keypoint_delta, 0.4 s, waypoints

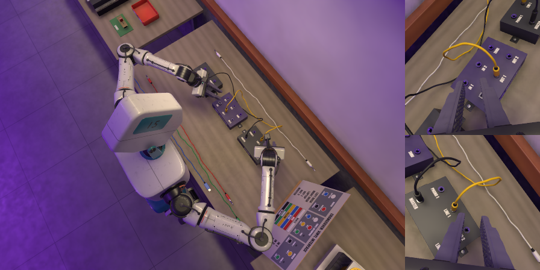R 249 1310 370, 19 84 50, 98 -14 -13, 27. L 4 1313 648, 63 78 -5, -23 12 -97, 27. Base. Camera 1459, -6 95 31, 100 6 0

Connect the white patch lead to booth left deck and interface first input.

R546455510508527436506517458 L526448562437538528456527519
